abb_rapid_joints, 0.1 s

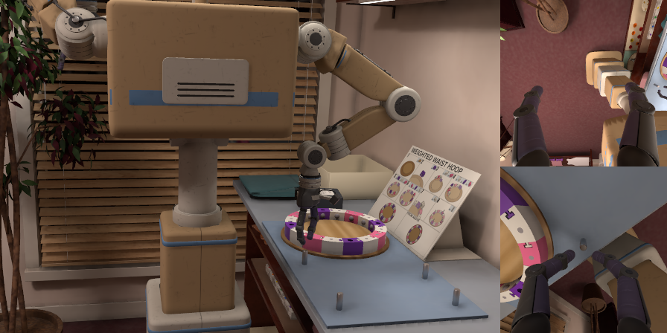R joints -12 65 -73 129 -7 -64 -47, 25 -309 851, 0 0 -100, -72 69 0, 27, tips 0 -22 146, 0 21 147. L joints 147 40 -112 121 -84 44 -105, 296 280 1288, 0 0 -100, 0 -100 0, 126, tips 0 75 146, 0 -74 147. Torso joints 664. Base. Camera -1326 162 1390, 95 -21 -23, -21 -98 4
T_ROB_R: MoveAbsJ [-11.8,65.1,-73.5,129.2,-7.0,-63.7,-46.9], vmax, fine, tool0;
T_ROB_R: g_MoveTo 26.5;
T_ROB_R: Set_thumb [0.0,-21.7,146.2];
T_ROB_R: Set_index [0.0,21.4,146.7];
T_ROB_L: MoveAbsJ [146.6,40.2,-112.3,120.7,-83.7,44.1,-105.5], vmax, fine, tool0;
T_ROB_L: g_MoveTo 126.1;
T_ROB_L: Set_thumb [0.0,74.6,146.0];
T_ROB_L: Set_index [0.0,-74.0,146.6];
Set_torso [663.7];
Set_base [0.0,0.0,0.0];

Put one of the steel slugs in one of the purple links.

T_ROB_R: MoveAbsJ [-12.3,64.8,-73.8,128.6,-4.3,-63.2,-49.3], vmax, fine, tool0;
T_ROB_R: g_MoveTo 26.7;
T_ROB_R: Set_thumb [0.0,-21.8,146.2];
T_ROB_R: Set_index [0.0,21.2,146.8];
T_ROB_L: MoveAbsJ [146.5,40.2,-112.3,120.8,-83.6,44.0,-105.4], vmax, fine, tool0;
